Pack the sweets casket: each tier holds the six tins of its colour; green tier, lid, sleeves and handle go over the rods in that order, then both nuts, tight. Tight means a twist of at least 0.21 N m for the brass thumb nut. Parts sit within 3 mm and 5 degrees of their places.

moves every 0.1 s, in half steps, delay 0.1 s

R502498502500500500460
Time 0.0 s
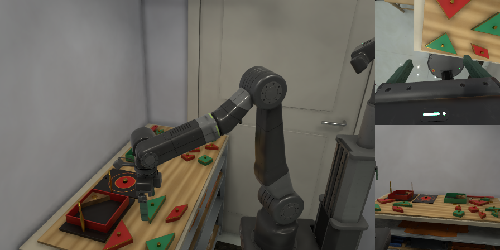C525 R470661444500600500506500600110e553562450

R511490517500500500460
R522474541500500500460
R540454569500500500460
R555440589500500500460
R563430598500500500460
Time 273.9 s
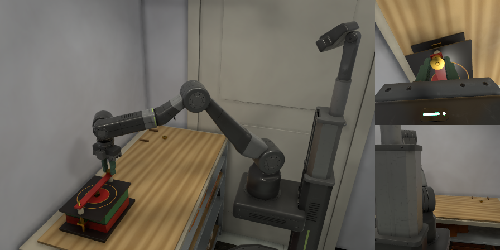C525 R420680519500600500576500435033e508594518

R502498502500568500500
hold
hold
hold
hold
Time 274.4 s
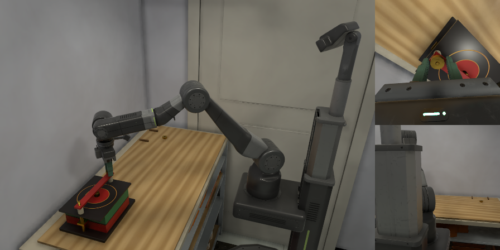C525 R420680519500600500544500410037e508594518

hold
R504498501500500500516
hold
hold
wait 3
R502486502
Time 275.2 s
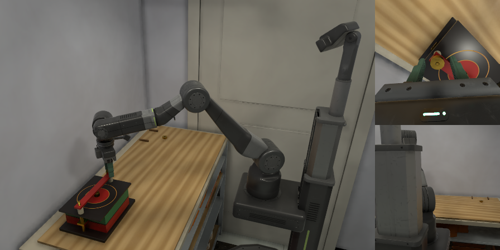C525 R420680519501600500544500410053e508594518

R503462506
R510448529498492502491
R524450565498480502500
R535462600500468500500
R542474621500462500500
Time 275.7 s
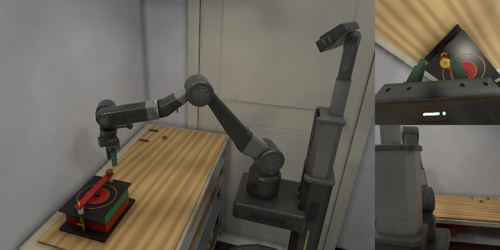C525 R424669532500600500556500417053e514587525

R545482627500460500500
R544488621502462500500
R541492615502464500500
R539494614502464500500
R539496616500464500500
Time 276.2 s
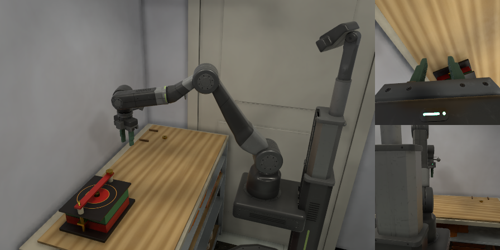C525 R435666565500600500582500443044e521581539

R539496616500464500500
R541498615502462500500
R541500613502462500500
R541502613500464500500
R539504614500464498500
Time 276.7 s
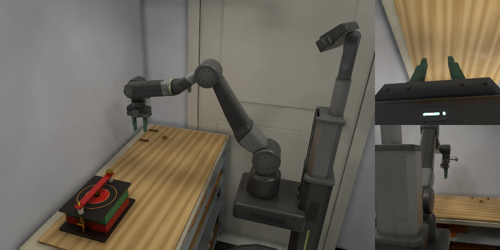C525 R446667597500600499597500475044e524582553

R539506614502464500500
R539512612502464500500
R539516612502464500500
R539520612502464500500
R540526609500464500500
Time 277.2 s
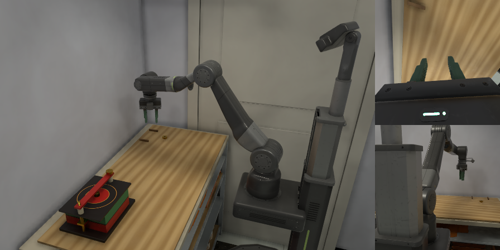C525 R456670628500600500600500510044e523587569

R538532608500466500500
R536540606502466500500
R535546602502466500500
R535552600502468502500
R535556598500468502500
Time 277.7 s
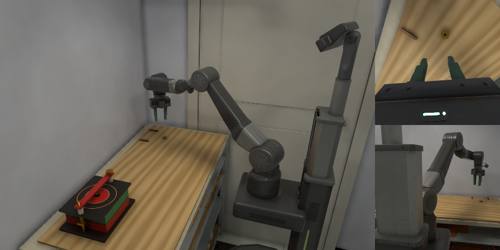C525 R465683658500600500591500541044e522601588

R534560594500468500500
R534562592502470500500
R530556583502474500500
R524546569502478500500
R517530544502486500500
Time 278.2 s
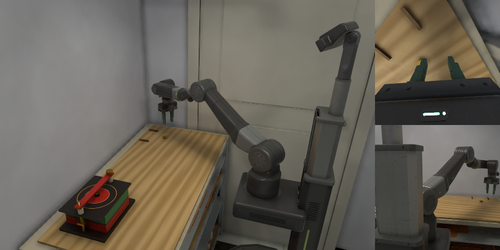C525 R474698682500600499577500564044e521621605

R509512517
R502498500502498502500
hold
R502498498500500500500
hold
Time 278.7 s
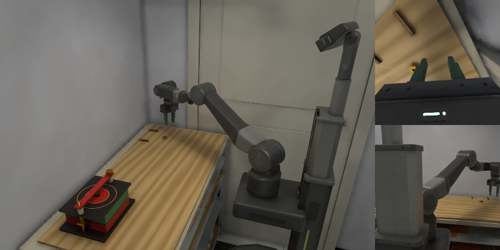C525 R474700684500600500575500566044e522623606

hold
B500504500
B500517500
B500532500
B500543500
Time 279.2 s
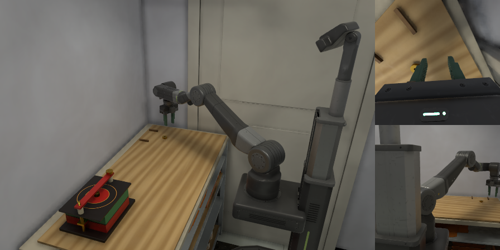C525 R472700678500600500575500566044e519623600

B500545501
B500537501
B499522500
hold
hold
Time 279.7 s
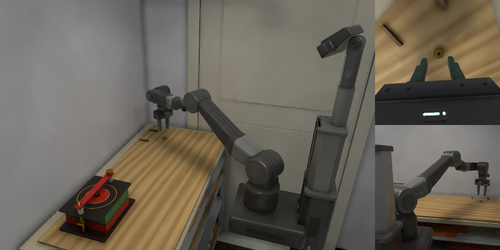C525 R467700662500600500575500566044e514623584

hold
hold
hold
hold
hold
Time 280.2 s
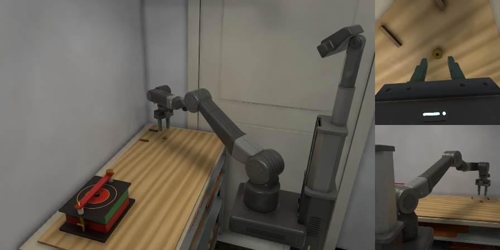C525 R467700663500600500575500566044e514623585

R503516495
R503534493
R503544493
R503544493
R503540495
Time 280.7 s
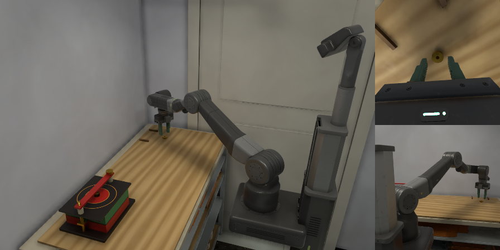C525 R468710662500600500575500566044e514625585

R503532495
R502518498
hold
hold
R502498498500500500460
R502498498500500500460
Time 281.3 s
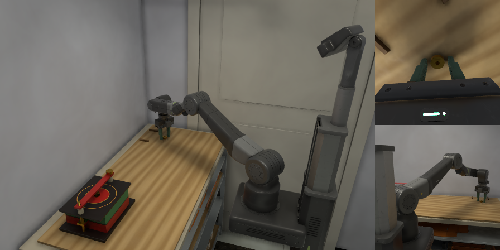C525 R468714662500600500575500566044e513627586

R502498498500500500460
R502496498502500500464
hold
hold
hold
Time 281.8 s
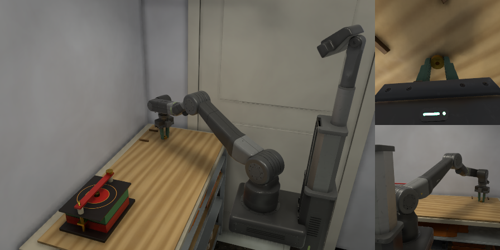C525 R468714662500600500575499566027e513627586

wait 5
R499498494
hold
hold
hold
R497472482500492502500
R491446463500480502500
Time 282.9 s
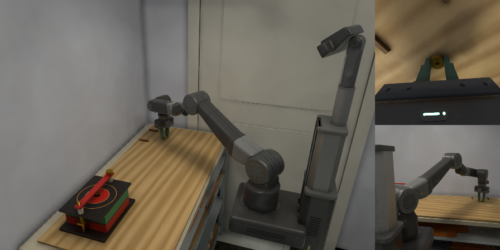C525 R468714661500600500575500567027e513624584

R480428434500464500500
R473428413500450498500
R467426402500444498500
R467428400500442500500
R467432398498440500500
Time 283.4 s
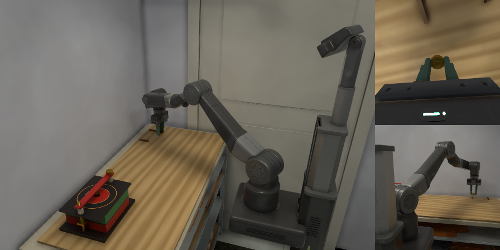C525 R461695640500600501541499591027e514603568

R469436395498440500500
R466442392500438500500
R464448390500436500500
R463456386500434498500
R463462384500432500500
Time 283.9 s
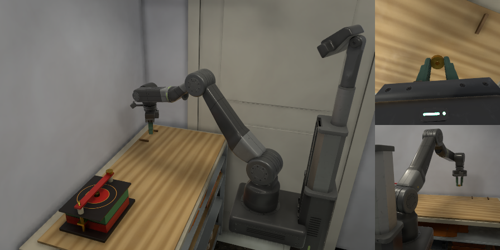C525 R451680611500600500482499598027e515589549

R463468382500432500500
R463472382500432500500
R463478382498430500500
R463482382498430500500
R461484382500430500500
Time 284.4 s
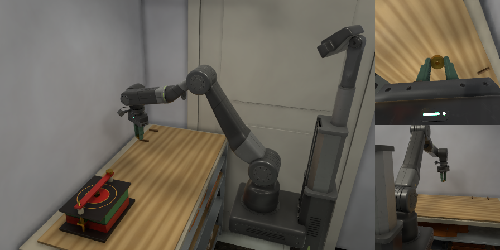C525 R440673579500600500425500566027e516582532

R460488380500430500500
R462492380500430500500
R463494382500430500500
R463496382498430500500
R463498382498430500500
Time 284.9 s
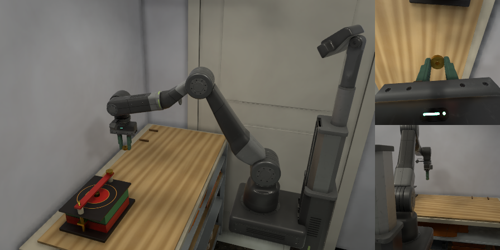C525 R429670546500600501400500504027e512582517

R463498382500430500500
R462498380500430500500
R461498382498430500500
R463498382498430500500
R463498382498430502500
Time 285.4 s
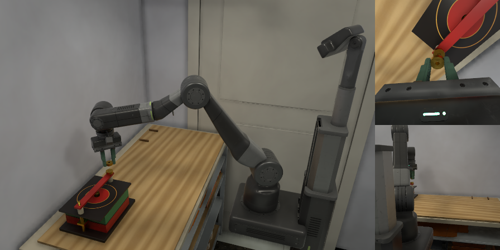C525 R418670513501600500420501441027e506588503

R463498382500430502500
R463498382500430500500
R463500384498430500500
R464500392498434500500
R470500407498444500500
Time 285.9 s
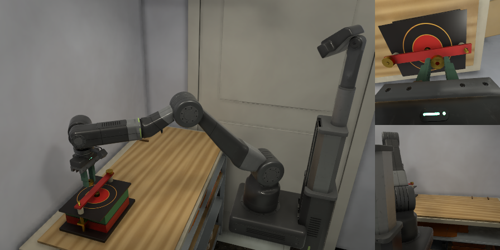C525 R407670481500600500474500403027e498600487

R481512438498462502500
R491522469500480502500
R499516490
hold
R502496502498500500500
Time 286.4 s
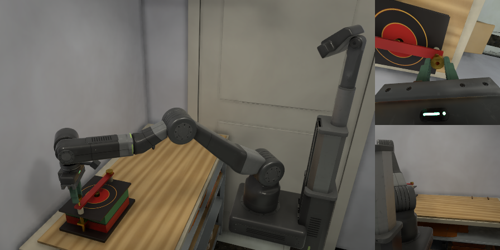C525 R403674468500600501499501400027e495606482

hold
hold
hold
hold
R505498503
R505498505
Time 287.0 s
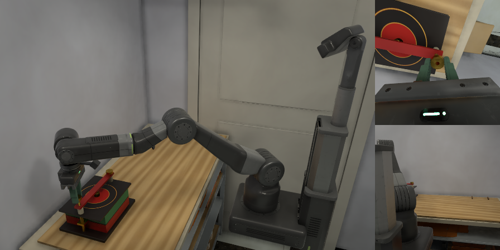C525 R403674469500600500499500400027e495606482

hold
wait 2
R502500502
R505504503
R505508503
R505508503
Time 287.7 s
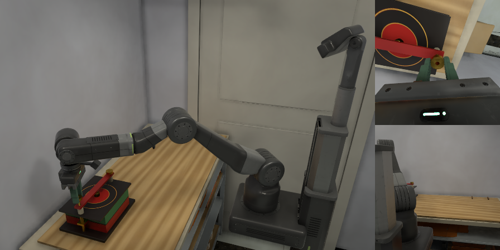C525 R403675469500600500499500400027e495606482

R502510502
R502508502
R502510502
R502508502
R504508501
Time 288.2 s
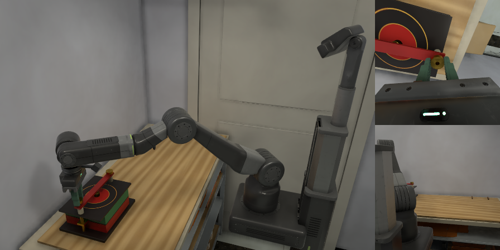C525 R403678469500600500499500400027e494606482

R504504501
R504504501
R504498501
hold
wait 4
R504498501500548500507
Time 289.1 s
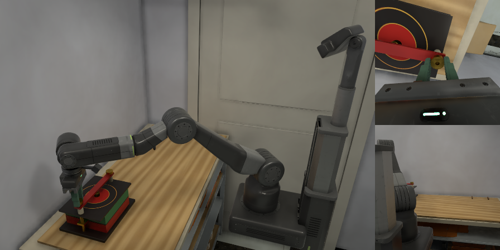C525 R403679469500600500499500400027e495606482

R504498501500596500500
R504498501500614498500
R504498501500616498500
R504498501500614500500
R504498501500614500500
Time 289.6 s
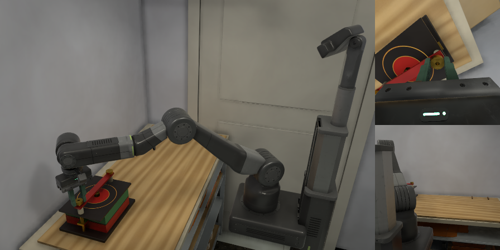C525 R403679469500600500415500448028e495606482

R504498499500614500500
R504498499500614500500
R504498499500616500500
R504498501500616500500
R504498501500614500500
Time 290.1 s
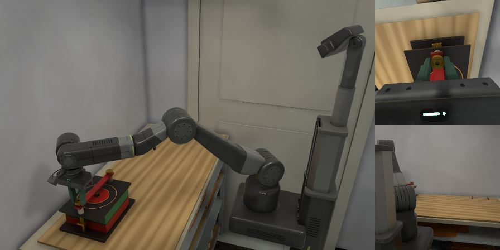C525 R403679469500600500415500552028e495606482

R502498502500614500500
R502498502500614500500
R502498502500614500500
R502498502500614500500
R502498502500614500500
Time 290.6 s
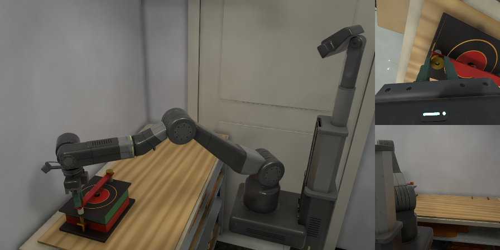C525 R403679469501600500506500600028e494607482

R502498502500614502500
R502498502500614502500
R502498502500614500500
R502498502500616500500
R502498502500616500500
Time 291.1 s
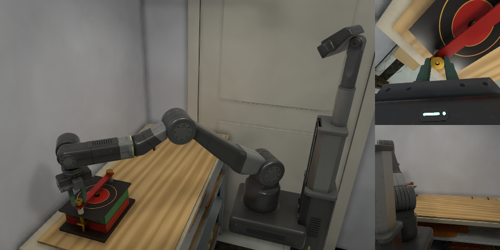C525 R403679469500600500592500540028e494607482

R504498501500614500500
R504498501500614502500
R504498501500614500514
R504498501500614500510
R504498501502600500500
